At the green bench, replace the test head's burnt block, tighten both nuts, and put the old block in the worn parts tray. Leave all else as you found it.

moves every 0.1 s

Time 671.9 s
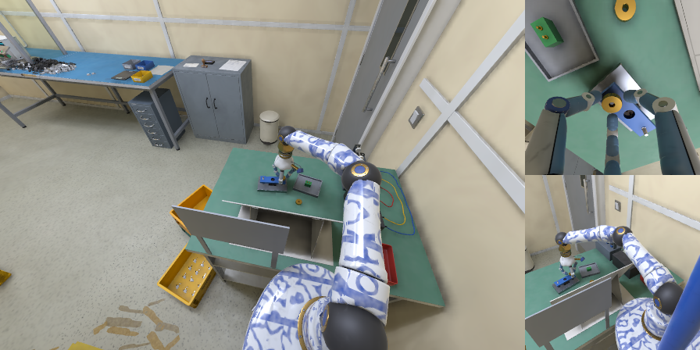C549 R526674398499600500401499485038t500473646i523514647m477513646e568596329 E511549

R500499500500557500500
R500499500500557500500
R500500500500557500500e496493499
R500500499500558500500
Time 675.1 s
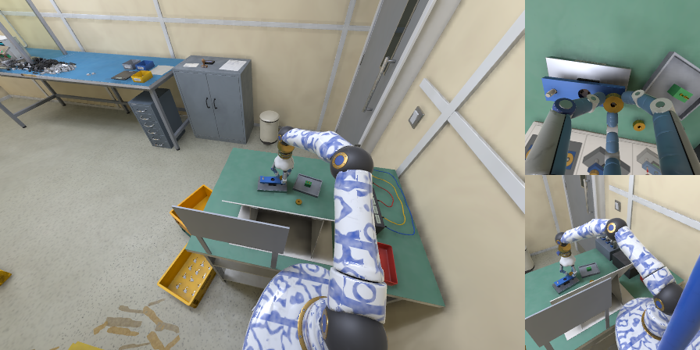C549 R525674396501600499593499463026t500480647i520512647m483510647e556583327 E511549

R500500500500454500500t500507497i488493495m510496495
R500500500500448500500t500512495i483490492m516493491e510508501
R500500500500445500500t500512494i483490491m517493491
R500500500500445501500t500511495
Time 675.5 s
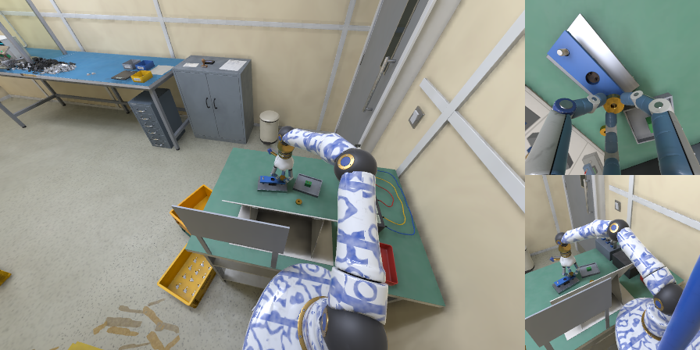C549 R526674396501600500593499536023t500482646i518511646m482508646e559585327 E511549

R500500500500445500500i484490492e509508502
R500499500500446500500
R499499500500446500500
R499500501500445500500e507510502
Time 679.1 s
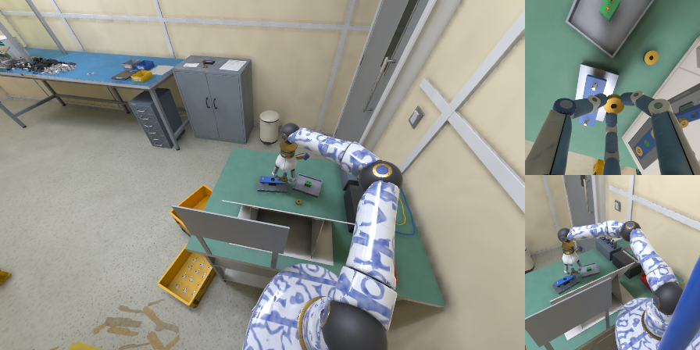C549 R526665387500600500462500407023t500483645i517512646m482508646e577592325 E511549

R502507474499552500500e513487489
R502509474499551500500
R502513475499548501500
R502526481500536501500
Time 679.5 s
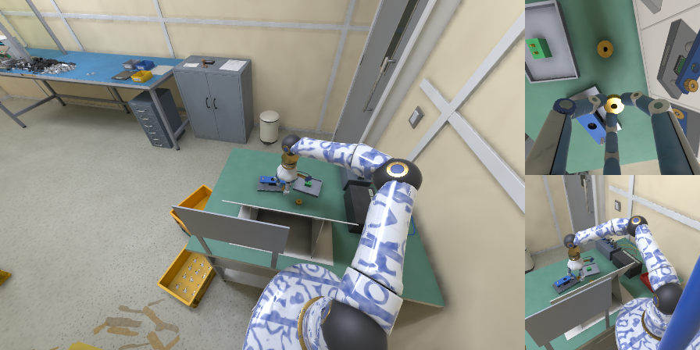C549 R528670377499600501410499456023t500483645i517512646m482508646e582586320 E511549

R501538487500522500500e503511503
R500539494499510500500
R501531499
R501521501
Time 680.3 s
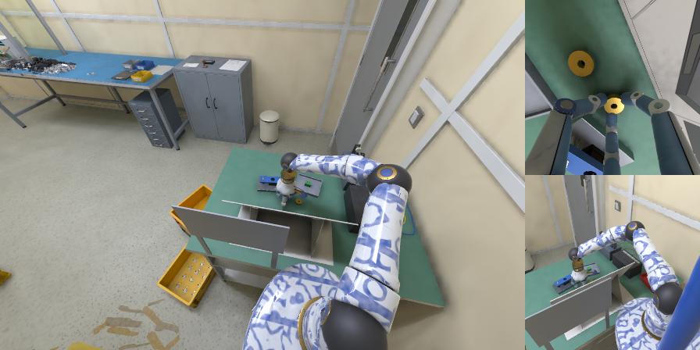C549 R528688375499600500405499468023t500483645i517512646m482509646e582593323 E511549

hold
Rt500505498i490495496m510497496
Rt500500499i499500500m501500500
Rt500499500i501500500m499500500
Rt500499500i501501500m499501500
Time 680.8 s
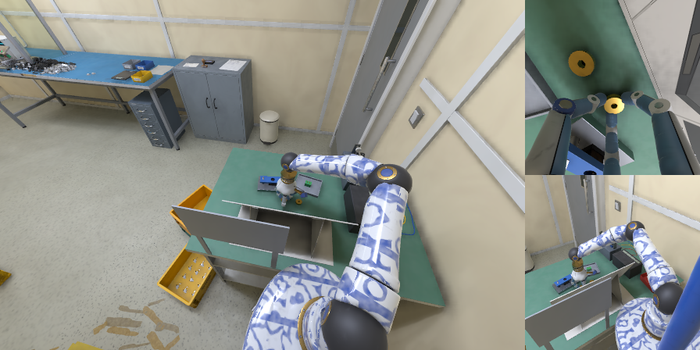C549 R528688375499600500405499468026t500481646i519512647m481509647e582593322 E511549

Rt500498500i501501499m499501499
Rt500497500i502501500m498501500
Rt500491501i508504500m492505500
Rt500487501i511505500m490507500
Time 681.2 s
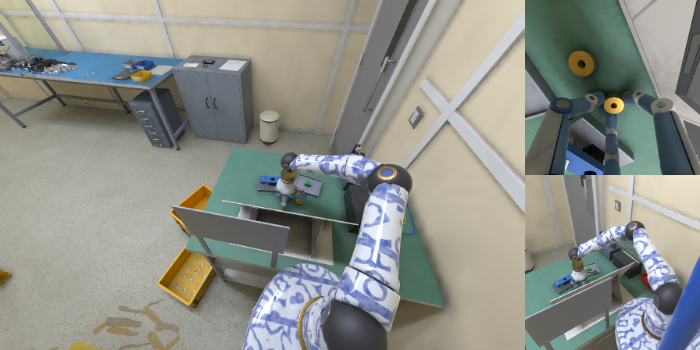C549 R528688375499600500405499468033t500477646i522514647m478511647e582593322 E511549

Rt500489501i508504500
Rt500493500m495504500
Rm498502500
Ri501500500
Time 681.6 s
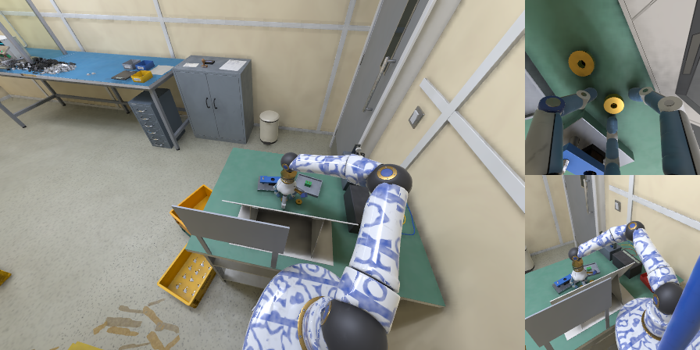C549 R528688375499600500405499468053t500465647i530518647m470517647e582593322 E511549

R500493500
R499480499
R498466501500505500500e500484494
R495454506500514500500e496480494
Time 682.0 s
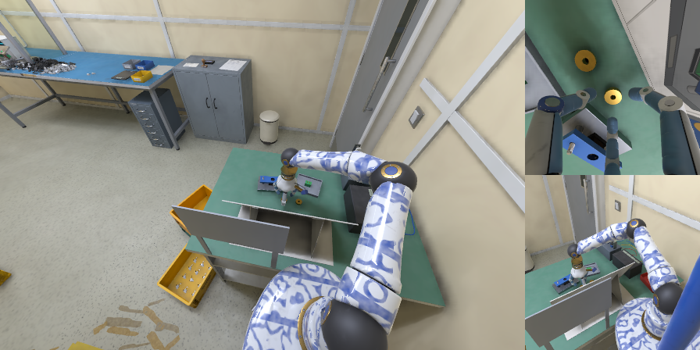C549 R528680375499600500404499471054t500465647i530518647m470517647e582588321 E511549

R492458513500527500500
R489473520500541500500
R487488524499550500500e474496510
R487496525500552500500e474503512
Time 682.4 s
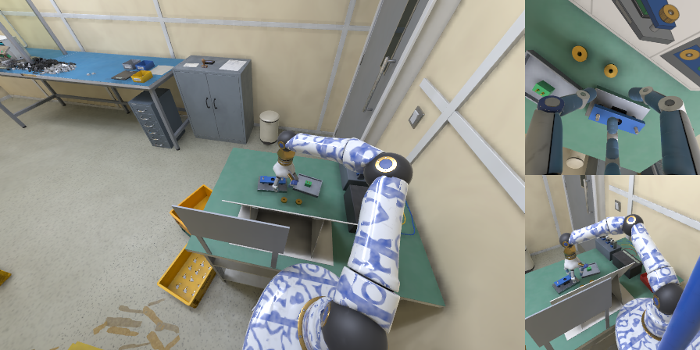C549 R524667382500600500403500526054t500465647i530518647m470517647e574583322 E511549

R488499525500552500500e474504511
R488499524501552500500e473505511
R487500525501552500500e473507510
R488501525501552500500e471509510
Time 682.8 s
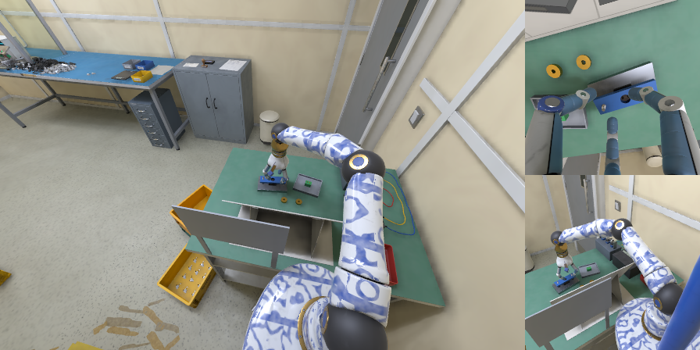C549 R518667392500600500450500586054t500465647i530517647m470517647e562586327 E511549

R489500522501547500500e474509508
R491500517501538500500
R495500511501525500500
R498500504501511500500
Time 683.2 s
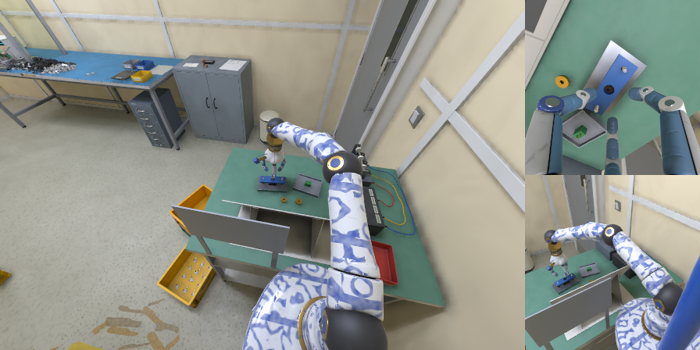C549 R515667399500600500504500600054t500465647i530517647m470517647e553589330 E511549

hold
hold
hold
hold
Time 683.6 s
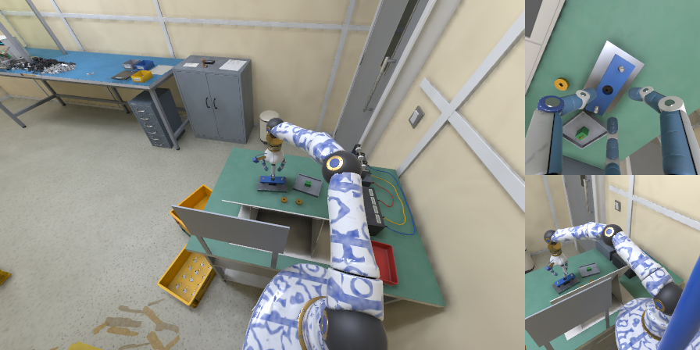C549 R514667400500600501506499600054t500465647i530517647m470517647e553589330 E511549

R502508501t500495500i504502500m496503500
R503516501
R502521500m497502500
R501520500500499500500
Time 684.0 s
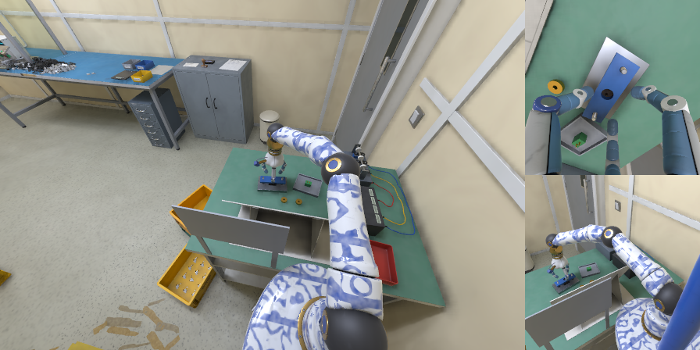C549 R515674400500600501506499600063t500460647i534519647m466520647e553591331 E511549

R500516500
R500511500
hold
hold
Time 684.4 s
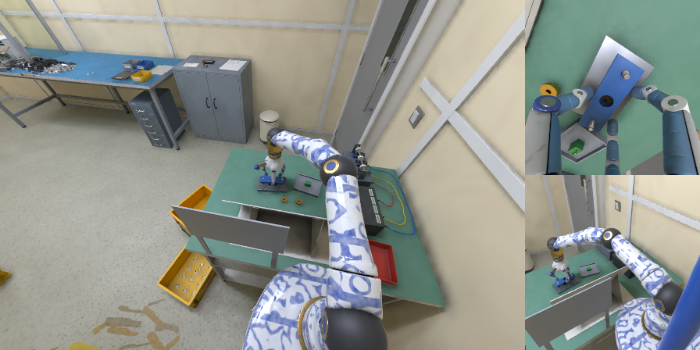C549 R515678400500600501505499600063t500460647i534520647m466520647e553594331 E511549

hold
Rt500505500i495498500m504497500
hold
Rt500505500i496497500m504497500
Rt500499500i496497500m505498500
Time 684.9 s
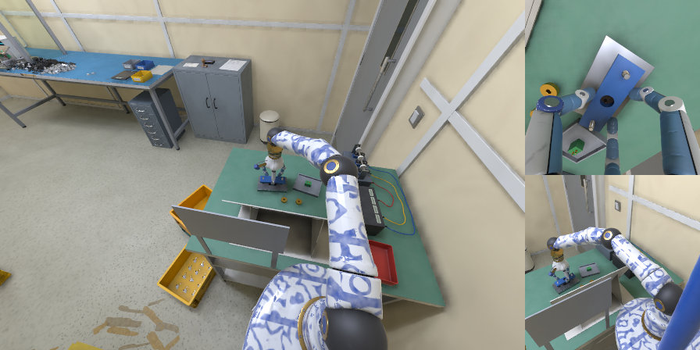C549 R515678400500600501505499600055t500464647i530518647m470517647e553594331 E511549

Ri496497500m501499500
Ri495497500
Rt500501500i495497500m499500500
Ri499499499m502499499
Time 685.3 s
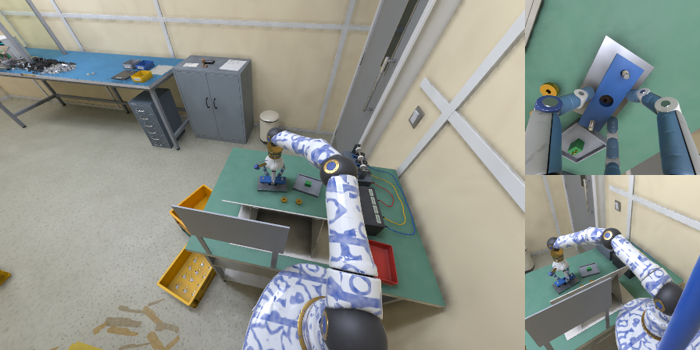C549 R515678400500600501505499600052t500462647i526516647m471517647e553594331 E511549

Rt500509498i492494497m510494497
Rt500515496i485490493m517490494
Rt500518494i481487491m519488492
Rt500518494i486488492m513489494
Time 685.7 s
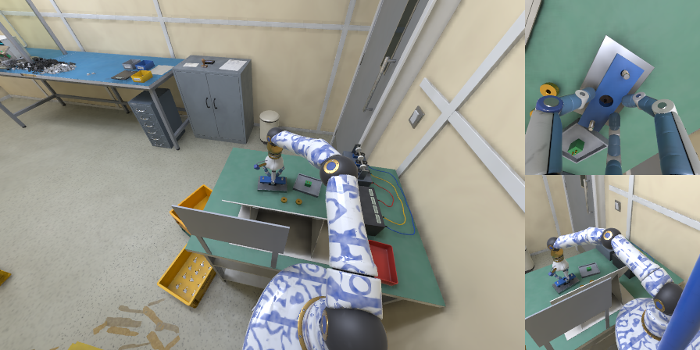C549 R515678400500600501506499600035t500464646i515514643m484514643e553594331 E511549

Rt500519494i487488493m512489494
R500494499i492488495m508489495
R500481500
R504471498
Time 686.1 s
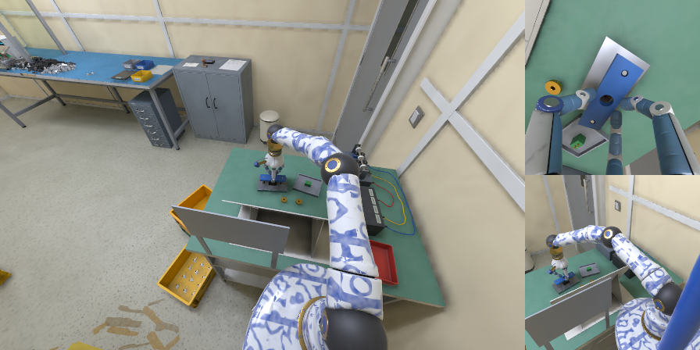C549 R515672400500600501506499600032t500465646i512514643m488514643e553592331 E511549

R511469493e512482494
R522477488i495487495m504488496e523481491
R532490483
R540500478
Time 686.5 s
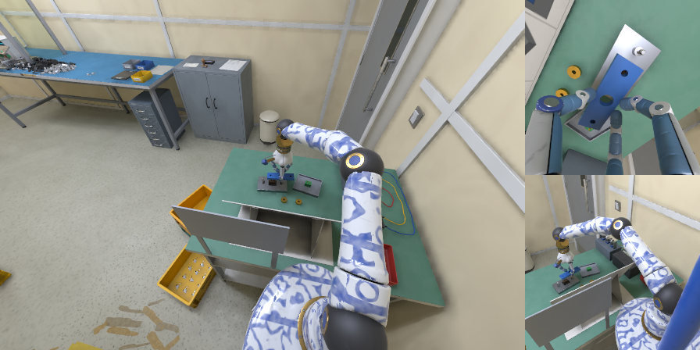C549 R526666394500600501505499600032t500465646i511514643m488514643e562583326 E511549

R546503475i496486495m503487495
R549503473e539484477
R551502473e538487476
R551502474e534487474
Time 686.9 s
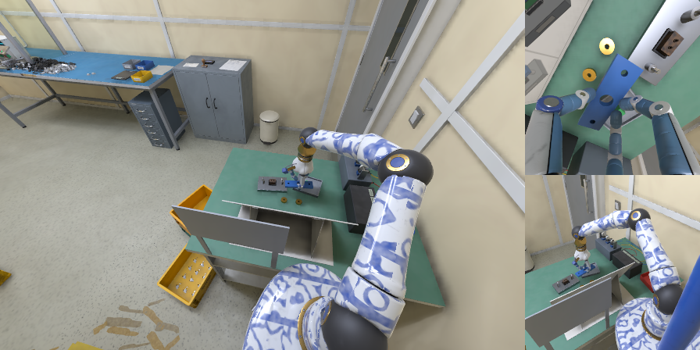C549 R547667383500600502505498600032t500464646i511514643m488514642e579575316 E511549

R549502474i497485495m502486496e530489475
R545505475e527492476
R542508477e523495479
R533517482e518502487
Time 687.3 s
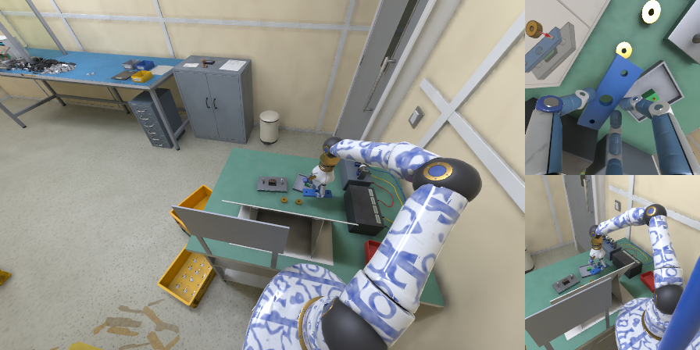C549 R566670373500600501506499600032t500464646i511513643m488513643e591571305 E511549

R521529489i499485496e512511498
R510537494e507517507
R504537497e504519510
R501529498m501486497e502515509
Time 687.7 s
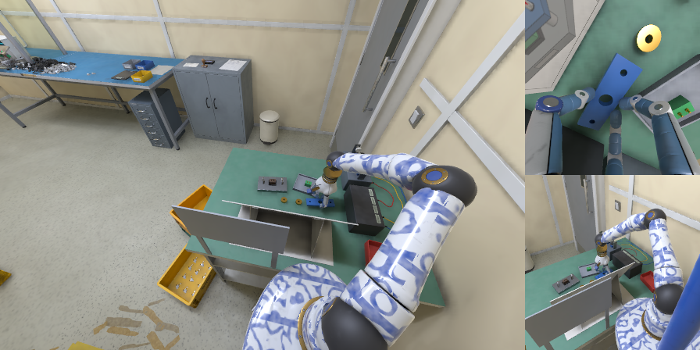C549 R570685370500600501505500600031t500464646i511513643m488513642e595577306 E511549

R501518499e501510506
R501509499
hold
Rt500520494i500485497m500486497
hold
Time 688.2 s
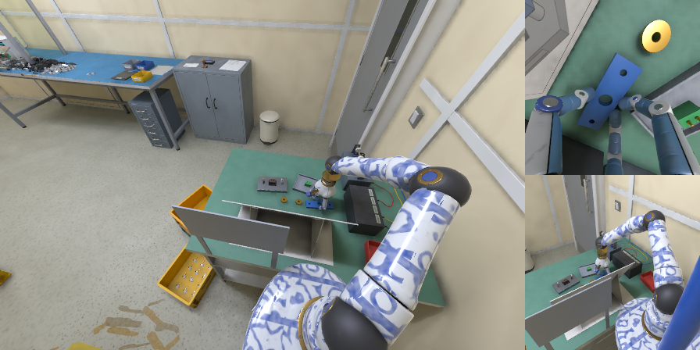C549 R570688370500600501505499600031t500463647i511512643m488512643e595580308 E511549

hold
R500503499t500510498i499495499m501496499
Rt500501500i499500500m501500500
Rt500499500i501500500m499500500
Rt500499499i502501500m498501500
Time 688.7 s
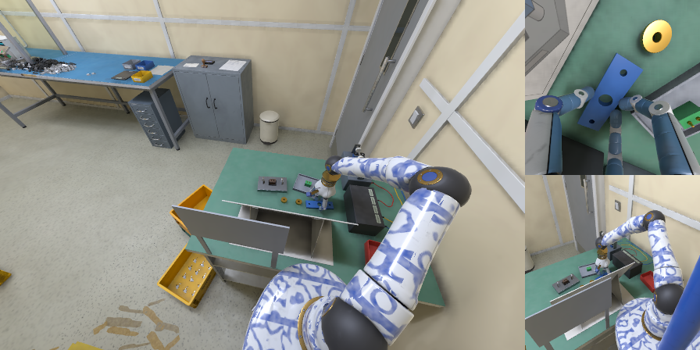C549 R570688370500600501505499600033t500461647i511513642m489513642e595580308 E511549

Rt500498500i503501501m497501501
Rt500498500i504502501m496502501
Rt500492500i517507503m483507503
Rt500490500i527511503m474510503
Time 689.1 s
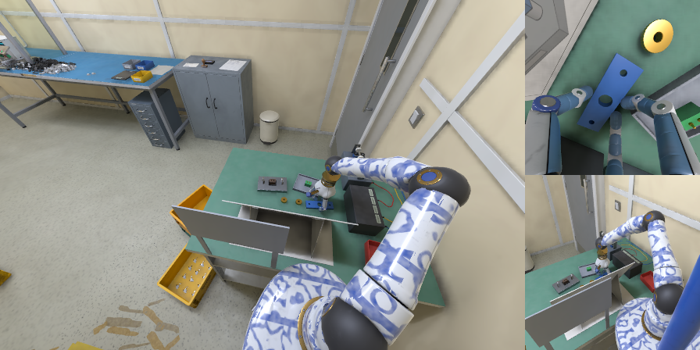C549 R570689370500600501505499600043t500458647i516516643m483516644e595580308 E511549

Rt500490500i522507503m478507503
Rt500496500i511503501m489503501
R500493500t500501500i503499501
R500481499t500504500
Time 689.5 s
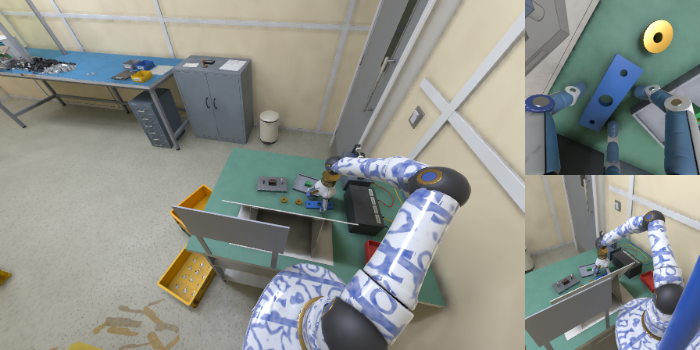C549 R570688370500600501505499600075t500450647i537522646m463522646e595580307 E511549

R497467500t500505500
R492456503t500505500e494480490
R481459508t500504500e489484498
R468470515e482493510
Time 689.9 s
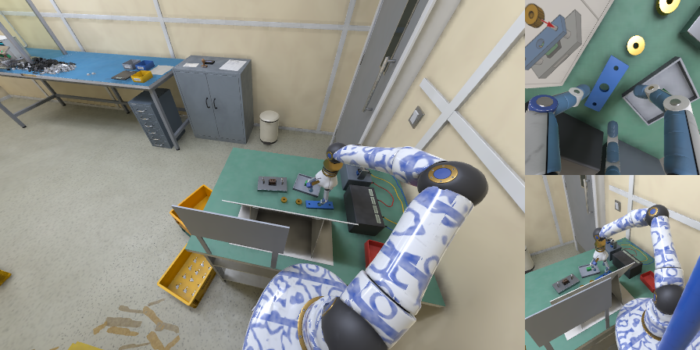C549 R566672371500600501505499600071t500456647i537521647m463522646e592572304 E511549

R458484522e476502521
R453495524t500501500e472509526
R451500524e470512528
R451501524500501500500e468514527
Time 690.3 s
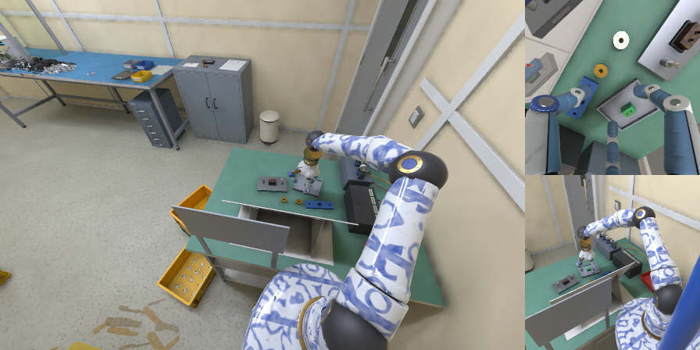C549 R547668381500600500506500600070t500457647i537521647m463522646e581574314 E511549

R452500524e467515525
R453499524e466517523
R455499524e464518521
R456500523e463519519
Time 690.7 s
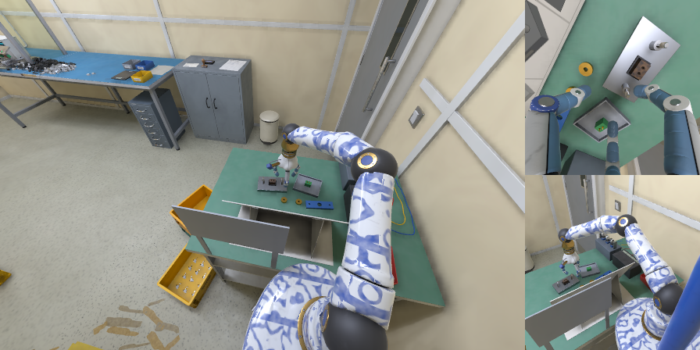C549 R527667391500600500506500600070t500457647i537521647m463522646e565582325 E511549

R463500518
R475501512
R487501506
R495500502
